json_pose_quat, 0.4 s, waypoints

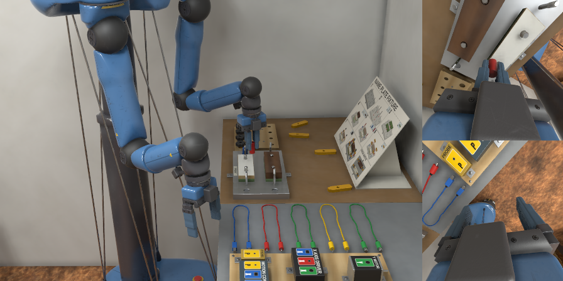R 475 -326 140, 14 -4 -99, -4 -100 4, 94. L 318 208 107, 2 0 -100, -57 -82 -1, 18. Base. Camera 1168 -1281 964, -51 74 -44, 83 56 -3
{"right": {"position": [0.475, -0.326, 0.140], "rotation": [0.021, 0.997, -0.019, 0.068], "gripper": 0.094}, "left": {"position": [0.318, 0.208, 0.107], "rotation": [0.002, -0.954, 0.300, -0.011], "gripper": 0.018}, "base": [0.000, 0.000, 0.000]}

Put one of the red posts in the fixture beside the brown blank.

{"right": {"position": [0.475, -0.330, 0.139], "rotation": [0.019, 0.997, -0.019, 0.068]}, "left": {"position": [0.442, 0.120, 0.127], "rotation": [0.002, -0.964, 0.261, -0.045], "gripper": 0.008}, "base": [0.001, -0.001, 0.000]}
